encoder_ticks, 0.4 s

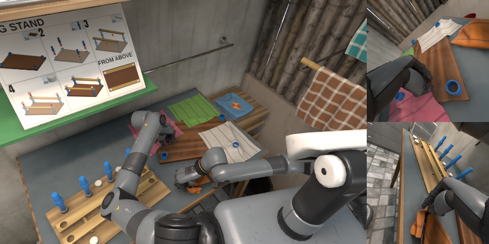R joints 47 35 -76 117 44 -52 14, 396 111 829, 0 0 -100, 21 98 0, 0, tips 6 40 123, 23 39 121, 6 55 129, -12 44 120. L joints 37 34 -28 83 70 -72 -41, 632 142 851, 1 0 -100, -35 94 0, 10, tips 17 -33 124, 25 -60 124, 6 -60 124, -14 -60 121. Torso joints 655. Base. Camera -78 283 1730, 67 -20 -71, -22 -97 7
2586,2444,1178,3377,2552,1454,2207,0,6,40,123,23,39,121,6,55,129,-12,44,120,2470,2434,1727,2994,2845,1232,1584,10,17,-33,124,25,-60,124,6,-60,124,-14,-60,121,655,0,0,2048

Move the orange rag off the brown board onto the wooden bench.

2587,2443,1178,3376,2552,1454,2207,34,14,18,124,26,75,126,6,76,125,-16,78,122,2470,2434,1727,2994,2845,1232,1584,11,17,-33,124,25,-59,125,6,-60,124,-13,-60,121,655,0,0,2048
